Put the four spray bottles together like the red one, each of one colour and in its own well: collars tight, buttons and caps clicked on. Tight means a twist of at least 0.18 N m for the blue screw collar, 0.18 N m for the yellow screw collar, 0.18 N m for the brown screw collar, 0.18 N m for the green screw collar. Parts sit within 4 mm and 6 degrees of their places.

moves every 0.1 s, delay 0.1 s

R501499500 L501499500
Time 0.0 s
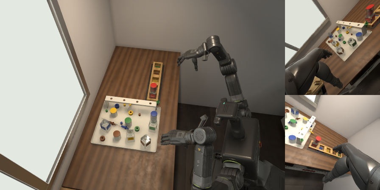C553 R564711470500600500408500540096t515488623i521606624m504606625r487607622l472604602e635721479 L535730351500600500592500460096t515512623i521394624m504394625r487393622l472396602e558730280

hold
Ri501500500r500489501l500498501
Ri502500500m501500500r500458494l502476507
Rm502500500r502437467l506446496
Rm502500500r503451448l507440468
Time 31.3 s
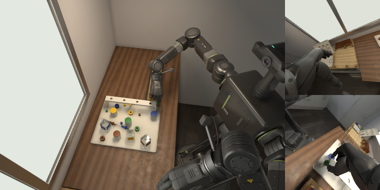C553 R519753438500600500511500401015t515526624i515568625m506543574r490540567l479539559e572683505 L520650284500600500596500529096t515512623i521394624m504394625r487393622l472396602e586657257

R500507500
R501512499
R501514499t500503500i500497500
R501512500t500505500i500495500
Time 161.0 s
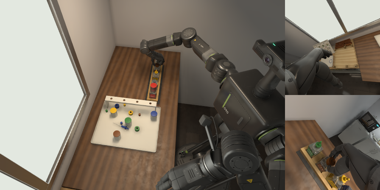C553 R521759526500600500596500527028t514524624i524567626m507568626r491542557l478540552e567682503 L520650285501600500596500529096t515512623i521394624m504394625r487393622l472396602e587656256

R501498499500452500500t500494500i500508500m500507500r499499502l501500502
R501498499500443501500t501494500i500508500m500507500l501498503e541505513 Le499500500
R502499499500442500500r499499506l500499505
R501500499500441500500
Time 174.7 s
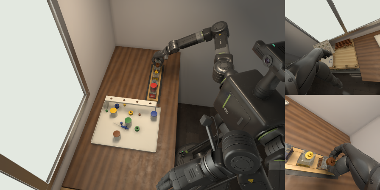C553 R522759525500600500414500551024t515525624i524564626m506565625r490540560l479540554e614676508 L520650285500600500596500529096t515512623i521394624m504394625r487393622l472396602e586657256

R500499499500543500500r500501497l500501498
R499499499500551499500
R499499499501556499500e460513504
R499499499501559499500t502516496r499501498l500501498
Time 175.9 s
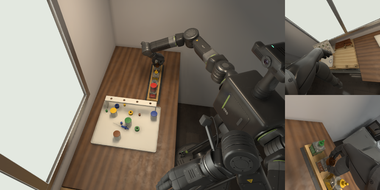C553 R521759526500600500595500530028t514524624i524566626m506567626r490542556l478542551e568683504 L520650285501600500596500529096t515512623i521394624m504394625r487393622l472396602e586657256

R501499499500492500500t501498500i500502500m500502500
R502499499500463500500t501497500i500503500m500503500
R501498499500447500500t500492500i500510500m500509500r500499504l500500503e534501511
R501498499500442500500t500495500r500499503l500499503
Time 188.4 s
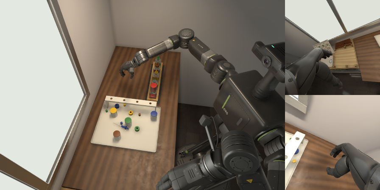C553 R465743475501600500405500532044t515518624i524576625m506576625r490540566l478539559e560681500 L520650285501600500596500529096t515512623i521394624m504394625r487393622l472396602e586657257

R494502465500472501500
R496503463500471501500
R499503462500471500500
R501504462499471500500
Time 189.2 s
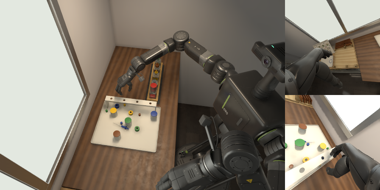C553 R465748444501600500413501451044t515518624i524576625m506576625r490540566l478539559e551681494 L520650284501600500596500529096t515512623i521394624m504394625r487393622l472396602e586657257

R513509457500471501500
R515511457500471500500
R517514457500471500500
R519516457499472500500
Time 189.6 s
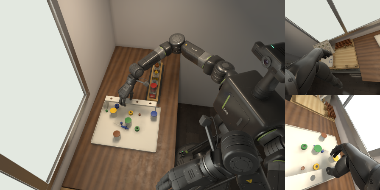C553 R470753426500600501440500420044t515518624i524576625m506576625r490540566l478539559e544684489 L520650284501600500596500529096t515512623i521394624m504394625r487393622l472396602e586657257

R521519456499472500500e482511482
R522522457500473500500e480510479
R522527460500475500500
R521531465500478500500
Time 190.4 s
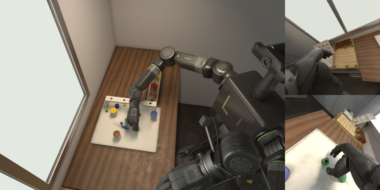C553 R484776400500600501493501400044t515518624i524576625m506576625r490540566l478539559e533697474 L520650284501600500596500529096t515512623i521394624m504394625r487393622l472396602e586657257

R502506498
hold
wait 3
R501499501
hold
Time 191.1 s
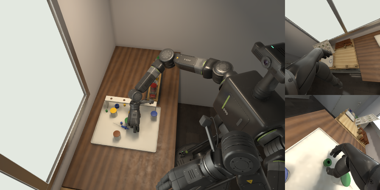C553 R484778399500600501494501400044t515518624i524576625m506576625r490540566l478539559e533698473 L520650284501600500596500529096t515512623i521394624m504394625r487393622l472396602e586657257

R501499501
hold
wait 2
R501502500
R501506500
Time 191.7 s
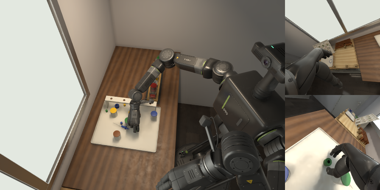C553 R484778400500600501493501400044t515518624i524576625m506576625r490540566l478539559e533698473 L520650284501600500596500529096t515512623i521394624m504394625r487393622l472396602e586657257

R501511500
R501513499t500502500i500497500m500497500
R501511500t500505500i500495500m500495500e499504496
R501506500i500495500m500495500e499501497
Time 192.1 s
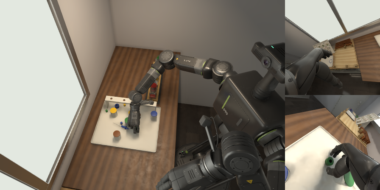C553 R484783400501600501493501400041t515519624i524575625m506575625r490540566l478539559e532701472 L520650284501600500596500529096t515512623i521394624m504394625r487393622l472396602e586657257

R501502500500499501500t500504500i500495500m500495500e499501498
Rt500503500i500495500m500495500e499500499
Rt500503500i500495500m500495500
Rt500503500i500495500m500495500
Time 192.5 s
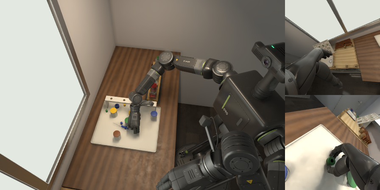C553 R484784400500600501494500400029t515524624i524568625m506568625r490540566l478539559e532700471 L520650284501600500596500529096t515512623i521394624m504394625r487393622l472396602e586657257

Rt500504500i500495500m500495500
Rt500501500i500499500m500499500
Rt501508499i499497499m500497499r500500499l501500499
Rt501515496i499494498m500495497r500500497l501500497
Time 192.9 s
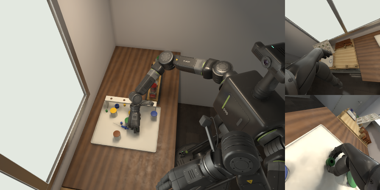C553 R484784400500600501494500400026t515524625i524565626m506565626r490540566l478539559e532700471 L520650284501600500596500529096t515512623i521394624m504394625r487393622l472396602e586657257

R500498500t502518495i499492497m499492496
R501493501500501500500r500500497l501501497
R501485502t501517496i498490498m500491497r500500497
R501473506500501500500i498490498l501501498
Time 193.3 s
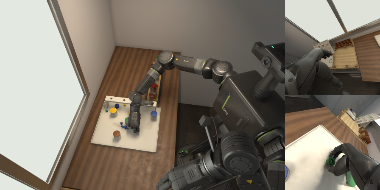C553 R484782400500600501493501400024t515526624i524565625m506565625r490540562l479540556e532699473 L520650284501600500596500529096t515512623i521394624m504394625r487393622l472396602e586657257

R501463511499502500500r500500497l500500498
R501457520500503500500
R502456528500504500500r500501497l500500498
R502460535500505500500e522480527
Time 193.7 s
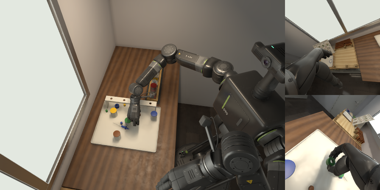C553 R484765408499600500489500401024t515525624i524564626m507565625r490540559l479540553e538691481 L520650284501600500596500529096t515512623i521394624m504394625r487393622l472396602e586657257

R503466541500506500500e525483527
R504471547500507499500t502518495r500501498l500501499e528485527
R505476549500508499500
R505480552500508500500
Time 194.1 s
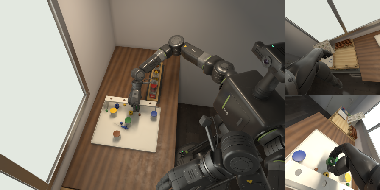C553 R485753427500600500479500402024t515526624i524564626m507565625r490541557l478541552e549685493 L520650284501600500596499529096t515512623i521394624m504394625r487393622l472396602e586657257

R506484552500508500500r499502499l500501499
R508487554500509499500
R509490554500509499500
R510492554501509500500
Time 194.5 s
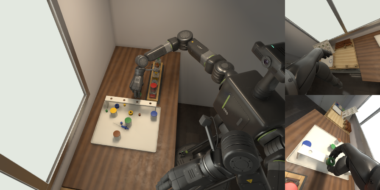C553 R488748449500600499467499406024t515526624i524564626m507565625r490543556l478542551e563683501 L520650285501600500596500529096t515512623i521394624m504394625r487393622l472396602e586657257

R511494553501509500500
R512495553500509500500
R514496552500509500500
R515498553501509500500
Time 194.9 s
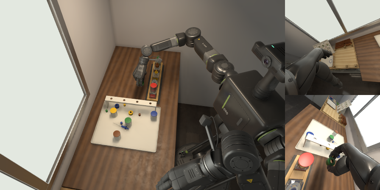C553 R493746472500600500455499411024t515526624i524564626m507565625r490543556l478542551e575682506 L520650285501600500596500529096t515512623i521394624m504394625r487393622l472396602e586657257

R515498552501509500500
R516499552500509500500e522500505
R518499552500509500500e521501505
R519499551500509499500e519502504
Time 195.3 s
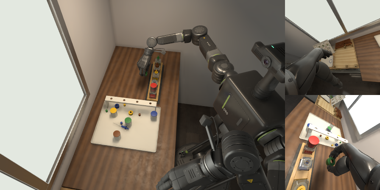C553 R499746494500600500444500417024t515526624i524564626m507565625r490543556l478542551e585681508 L520650285501600500596500529096t515512623i521394624m504394625r487393622l472396602e586657257

R520498551500509500500
R522500550501509500500
R523501550501510500500
R523500549500510500500
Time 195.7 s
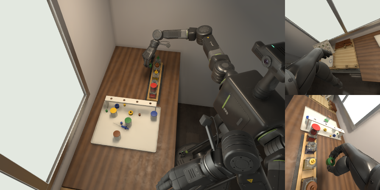C553 R508746516499600500433500426024t515526624i524564626m507565625r490543556l478542551e592681509 L520650285500600500596500529096t515512623i521394624m504394625r487393622l472396602e586657256

R524500549500509500500
R525500547501509499500
R526500545501509499500
R522501538500507500500
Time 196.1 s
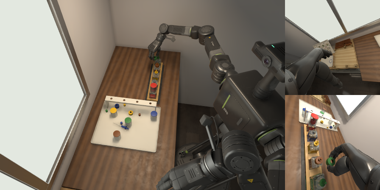C553 R518747536500600500424500435024t515526624i524564626m507565625r490543556l478542551e594682509 L520650285500600500596500529096t515512623i521394624m504394625r487393622l472396602e586657256

R519503532500506500500
R512503520501504500500
R507503511
R503501503501501500500
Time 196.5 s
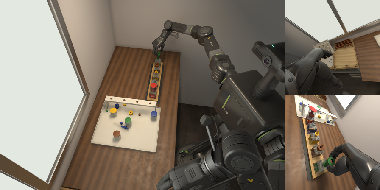C553 R524748546499600500420500440024t515526624i524564626m507565625r490543556l478542551e593683509 L520650285500600500596500529096t515512623i521394624m504394625r487393622l472396602e586657256

hold
hold
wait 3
R499499498
R499499497
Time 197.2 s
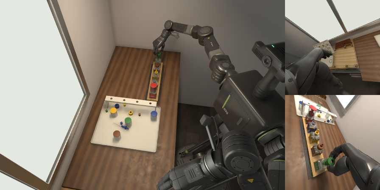C553 R524749546500600500420500441024t515526624i524564626m507565625r490543556l478542551e593683509 L520650285500600500596500529096t515512623i521394624m504394625r487393622l472396602e586657256

hold
hold
hold
R500500499499500499500
R500501498
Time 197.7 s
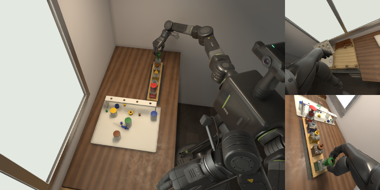C553 R524749546500600500420500441024t515526624i524564626m507565625r490543556l478542551e593683509 L520650285500600500596500529096t515512623i521394624m504394625r487393622l472396602e586657256

R499502497498500499500
R500503498
R500504498499500499500m499492498
R500504498
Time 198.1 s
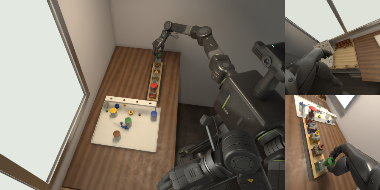C553 R524751546501600498419500441024t515526624i524564626m506565625r490543556l478542551e591683509 L520650285500600500596500529096t515512623i521394624m504394625r487393622l472396602e586657256

R500504499
R500504499
R500505499
R500505498
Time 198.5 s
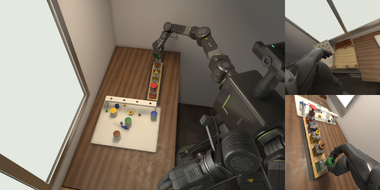C553 R524753545502600498419500441024t515526624i524564626m506565626r490543556l478542551e590684509 L520650285500600500596500529096t515512623i521394624m504394625r487393622l472396602e586657256

R500504499
R500504499
R500504499
R500504498e498505500
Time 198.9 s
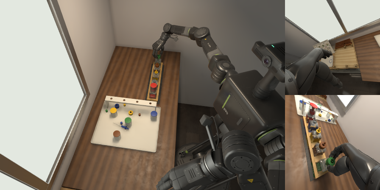C553 R524755546502600498420500441024t515526624i524564626m506565626r490543556l478542551e588685509 L520650285500600500596500529096t515512623i521394624m504394625r487393622l472396602e586657256

R500504498e499506500
R500498499e500501500
Re499497500
hold
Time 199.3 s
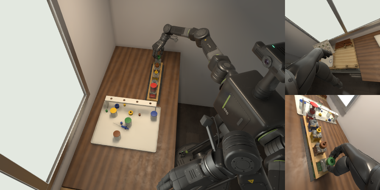C553 R524756545501600498419500441024t515526624i524564626m506564626r490543556l478542551e588685509 L521650285500600500596500529096t515512623i521394624m504394625r487393622l472396602e586657257

hold
hold
hold
hold
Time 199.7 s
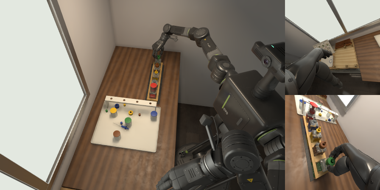C553 R524756545502600498420500441024t515526624i524564626m506564626r490543556l478542551e588685509 L520650285500600500596500529096t515512623i521394624m504394625r487393622l472396602e586657257

R501499498500504500500
R500499498500509500500
R501499498
R501499498500500500500
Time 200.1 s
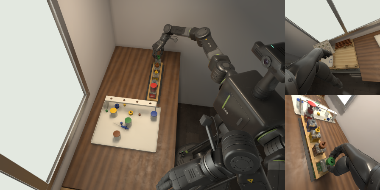C553 R524756545501600497415500447024t515526624i524564626m506564626r490543556l478542551e592684509 L520650285500600500596500529096t515512623i521394624m504394625r487393622l472396602e586657257

R501500499500492500500
R500500500500487500500
R499499500500488500500
R499499500500492500500
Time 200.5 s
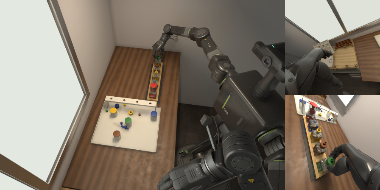C553 R524756546502600498422500437024t515526624i524564626m506564626r490543556l478542551e585685508 L521650285500600500596500529096t515512623i521394624m504394625r487393622l472396602e586657257

R499500499500500500500
R499500497500508500500
R501500497501513500500t500517495
R501499497501513500500
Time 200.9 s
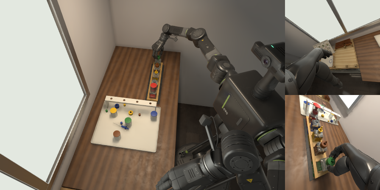C553 R524757545502600497420500440024t515526624i524564626m506564626r490543556l478542551e589685509 L520650285500600500596500529096t515512623i521394624m504394625r487393622l472396602e586657257

R501498498
R501499499500500500500
R501500499500493500500e490506499
R500501499500487500500
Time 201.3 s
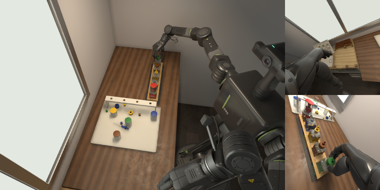C553 R524757545502600498416500445024t513526624i524564626m506565626r490543556l478542551e590686509 L521650285500600500596500529096t515512623i521394624m504394625r487393622l472396602e586657257

R499500499500488500500
R499500499500492500500
R500501498500500500500
R500501498500507500500
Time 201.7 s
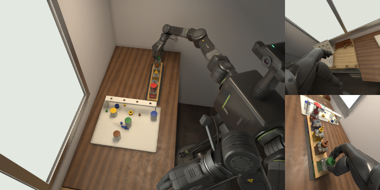C553 R524758546501600498425500434024t514525624i523564626m506564626r490543556l478542551e585687508 L520650285500600500596500529096t515512623i521394624m504394625r487393622l472396602e586657256

R501501498500508500500
hold
Rt503518496
hold
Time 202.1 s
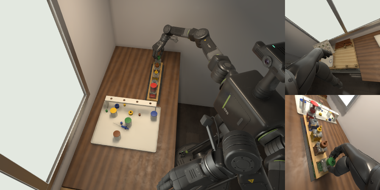C553 R524758545501600498419499441023t513525624i523564626m506564626r490543556l478542551e588686509 L521650285500600500596500529096t515512623i521394624m504394625r487393622l472396602e586657257

hold
Re502506500
Re503509500
Re503511500
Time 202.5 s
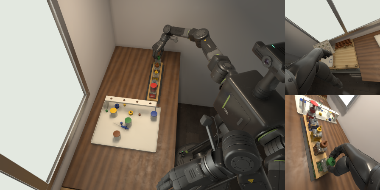C553 R524758545501600498420500441024t513525624i523563626m506564626r490543556l478542551e589688509 L521650285500600500596500529096t515512623i521394624m504394625r487393622l472396602e586657257

Re503512500
Re504513499
Rt504518495e503515499
Re503515498
